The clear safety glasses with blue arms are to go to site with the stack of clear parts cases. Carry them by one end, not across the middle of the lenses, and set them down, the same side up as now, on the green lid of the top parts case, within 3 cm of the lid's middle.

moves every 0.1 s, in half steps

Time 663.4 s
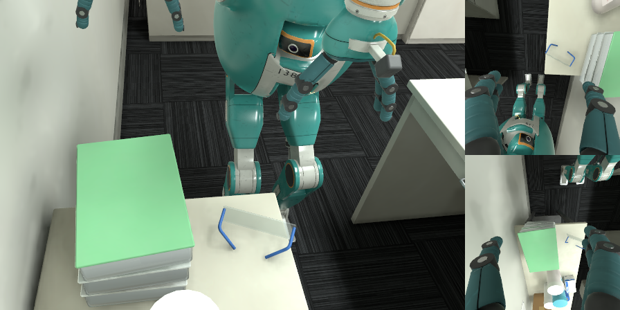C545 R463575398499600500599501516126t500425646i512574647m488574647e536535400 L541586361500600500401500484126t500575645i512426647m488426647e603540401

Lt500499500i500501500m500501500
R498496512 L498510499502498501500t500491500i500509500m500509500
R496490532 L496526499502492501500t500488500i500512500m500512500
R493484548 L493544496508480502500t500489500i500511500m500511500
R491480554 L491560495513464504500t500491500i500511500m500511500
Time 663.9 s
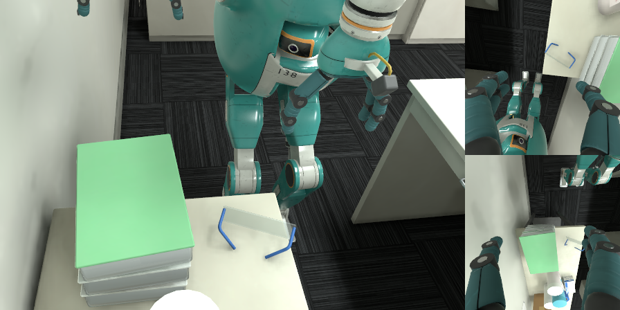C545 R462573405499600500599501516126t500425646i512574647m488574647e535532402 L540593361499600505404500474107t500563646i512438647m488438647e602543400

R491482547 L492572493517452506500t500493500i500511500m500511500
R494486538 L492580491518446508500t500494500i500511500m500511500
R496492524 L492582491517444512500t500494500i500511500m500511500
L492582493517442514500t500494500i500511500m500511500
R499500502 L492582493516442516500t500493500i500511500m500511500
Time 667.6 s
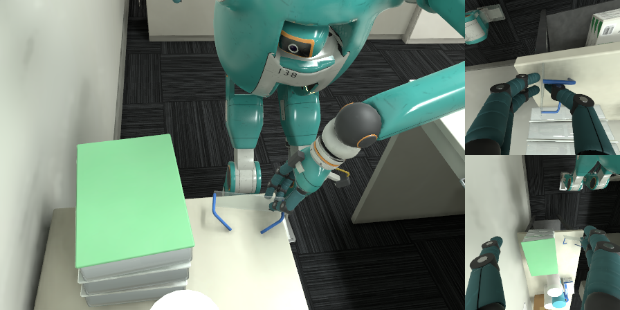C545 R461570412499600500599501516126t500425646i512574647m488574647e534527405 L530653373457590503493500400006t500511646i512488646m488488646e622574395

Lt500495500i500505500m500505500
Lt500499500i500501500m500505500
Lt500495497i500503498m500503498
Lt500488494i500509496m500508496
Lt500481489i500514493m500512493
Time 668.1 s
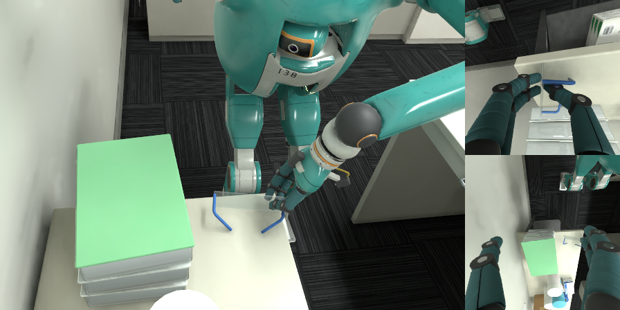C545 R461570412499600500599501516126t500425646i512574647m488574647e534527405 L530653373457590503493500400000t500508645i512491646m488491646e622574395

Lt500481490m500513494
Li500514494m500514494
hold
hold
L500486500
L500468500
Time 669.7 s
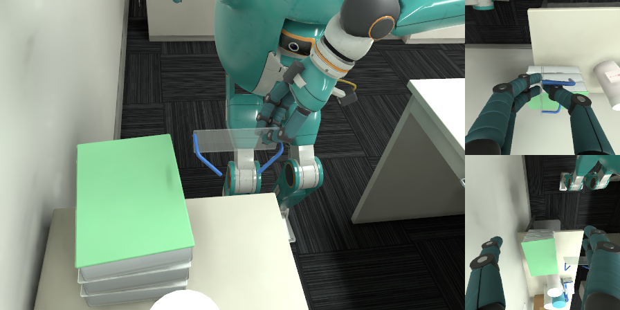C545 R461570412499600500599501516126t500425646i512574647m488574647e534527405 L518607370458591498511502401000t500507645i512491646m488492646e615548398

L397482481502484501500
L397496481502482501500
L397502481499482502500
L399502482499484502500
L409504483499488502500
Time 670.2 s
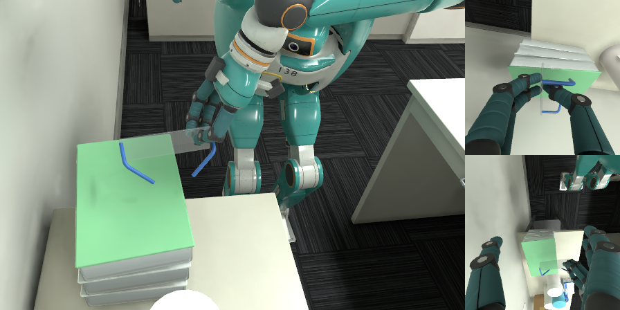C545 R461570412499600500599501516126t500425646i512574647m488574647e534527405 L490606365458591493525505403000t500507645i512491646m488492646e586550400

L419508484500492500500
L435512485
L451518490497498501500
L471522493
L485522495
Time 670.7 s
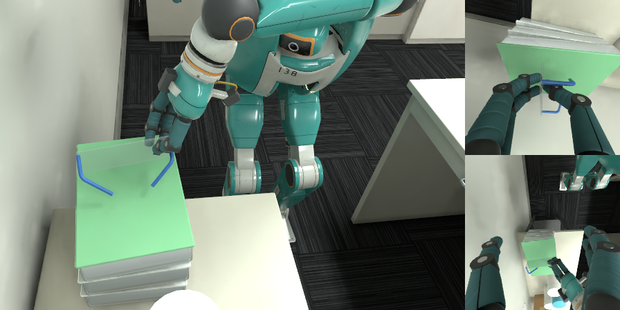C545 R461570412499600500599501516126t500425646i512574647m488574647e534527405 L477610363458591492528504404000t500507645i512491646m488492646e565558407

L495514496
hold
hold
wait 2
L500500500
L500504500
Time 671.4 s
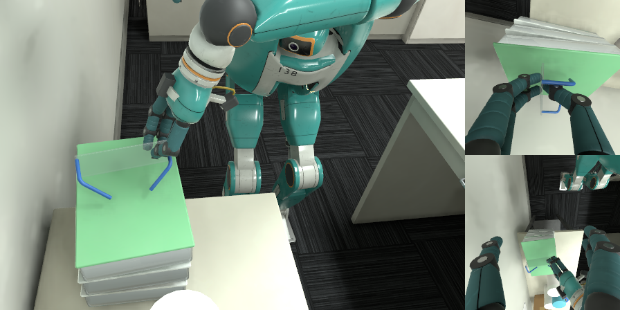C545 R461570412499600500599501516126t500425646i512574647m488574647e534527405 L476612363458590492528504404000t500507645i512491646m488492646e564559407

L500508500
L500510500499500502500t500483491m500515493
L499510502
L500510500
L500510500
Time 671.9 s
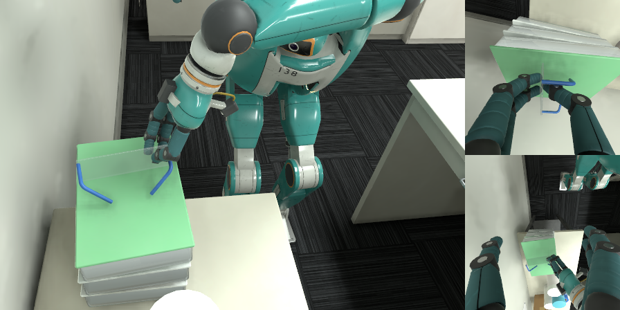C545 R461570412499600500599501516126t500425646i512574647m488574647e534527405 L476614362458590491528504404000t500507645i512491646m488492646e565560406

L500510500
L500510500
L500510500
L499510502
L500500500
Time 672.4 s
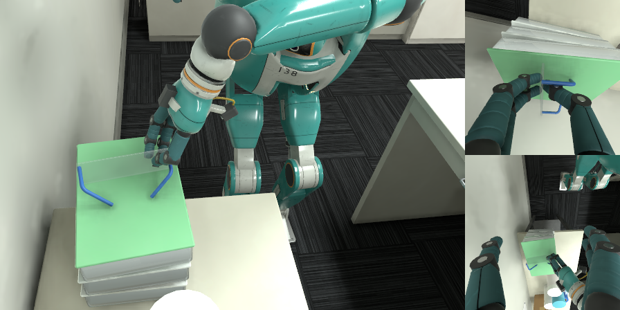C545 R461570412499600500599501516126t500425646i512574647m488574647e534527405 L476616363457590491528504404000t500507645i512491646m488492646e565561406

hold
hold
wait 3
L498500499t500486493i500512495m500512494
Lt500494497i500505498m500505498
Lt500501500i500499500m500499500
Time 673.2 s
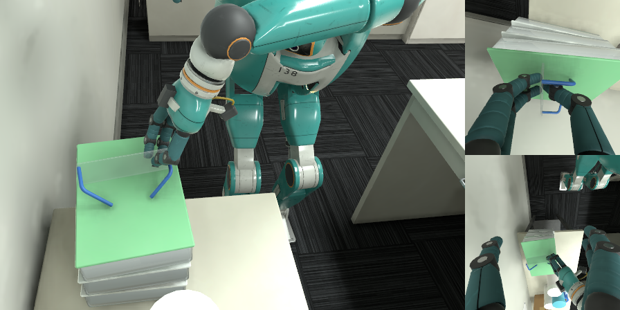C545 R461570412499600500599501516126t500425646i512574647m488574647e534527405 L476616362458590491528504404000t500507645i512491646m488492646e565562406

L498496499t500502500i500498500m500498500
L498486499t500503500i500497500m500497500
L498474499t500503500i500496500m500496500
L502458501t500511500i500490500m500490500
L506446500500502500500t500519500i500482500m500482500
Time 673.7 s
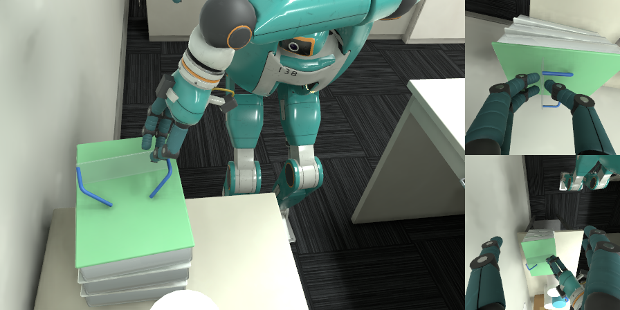C545 R461570412499600500599501516126t500425646i512574647m488574647e534527405 L476611362458590491528504404009t500513645i512486646m488487646e564559407

L526440498500510500500t500521500i500481500m500481500
L545440498500518500500m500485500
L564456498500522500500
L572472498500522500500
L570482498500520500500
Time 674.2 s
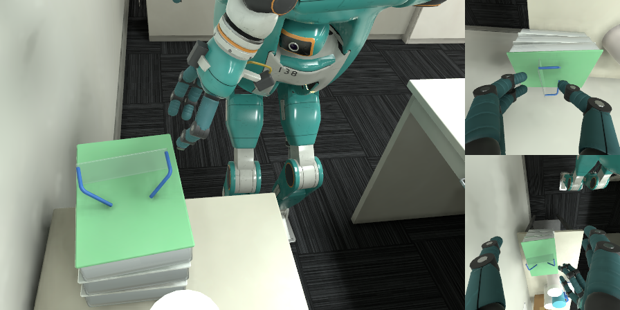C545 R461570412499600500599501516126t500425646i512574647m488574647e534527405 L489598362457590497513503401049t500534645i512467646m488467646e578551402

L559486498502518501500
L549488499502514501500
L540490499500508500500
L523494499501504498500
hold
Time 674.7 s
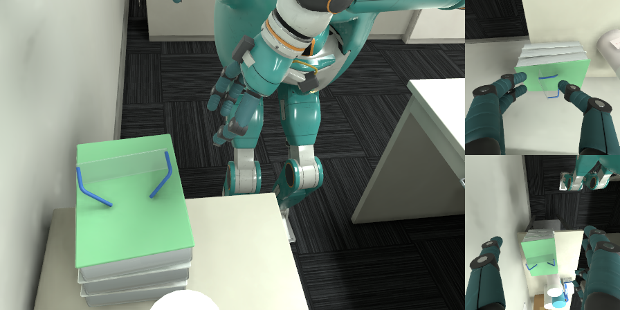C545 R461570412499600500599501516126t500425646i512574647m488574647e534527405 L501595362456590502503504400050t500534645i512467646m488467646e590550399

hold
hold
hold
hold
hold
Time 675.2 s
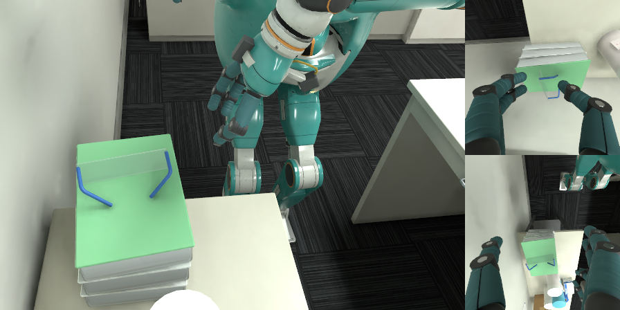C545 R461570412499600500599501516126t500425646i512574647m488574647e534527405 L501595362457590503502504400050t500534645i512467646m488467646e590550399

hold
hold
hold
hold
hold
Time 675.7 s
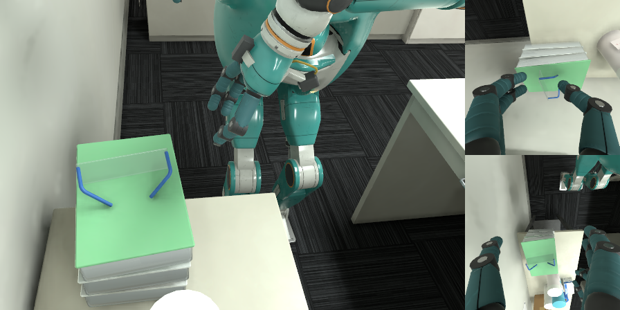C545 R461570412499600500599501516126t500425646i512574647m488574647e534527405 L501595362457590503502504400050t500534645i512467646m488467646e590550399

done
